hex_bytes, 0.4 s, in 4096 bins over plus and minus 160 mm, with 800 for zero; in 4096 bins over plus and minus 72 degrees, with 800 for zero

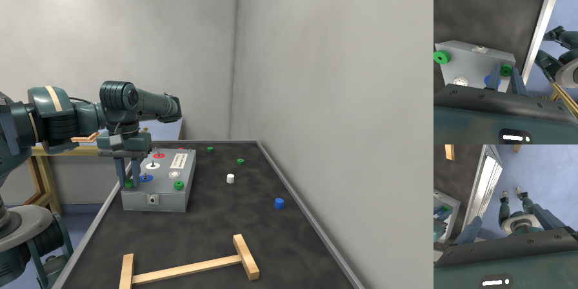R -386 156 313, 0 100 0, -71 0 -70, 110. L -207 295 487, 0 100 0, -100 0 1, 23. Base. Camera 1457, 1 37 93, 100 -3 0

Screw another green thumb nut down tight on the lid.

8008008008008008000008008008008028023C7A72800800800
